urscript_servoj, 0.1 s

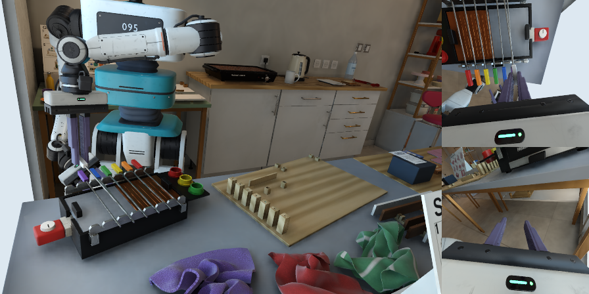R joints -27 13 -11 97 -94 45 -72, 298 -33 676, 42 82 -39, 71 -57 -43, 50. L joints 94 2 -102 82 -92 79 123, 470 -46 897, 12 2 -99, 67 -74 7, 11. Torso joints 366. Base. Camera 1137 244 1241, -92 8 -38, 4 99 11
servoj([-0.4786, 0.2233, -0.1994, 1.6879, -1.6466, 0.7887, -1.2579]) # right
rq_move(155) # right
servoj([1.6411, 0.0396, -1.7741, 1.4276, -1.5977, 1.3815, 2.1389]) # left
rq_move(234) # left
set_torso([0.366])
set_base([0.000, 0.000, 0.0000])

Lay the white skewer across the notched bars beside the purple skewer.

servoj([1.6018, -0.0988, -1.8223, 1.2751, -1.6265, 1.3979, 2.0682]) # left
rq_move(255) # left
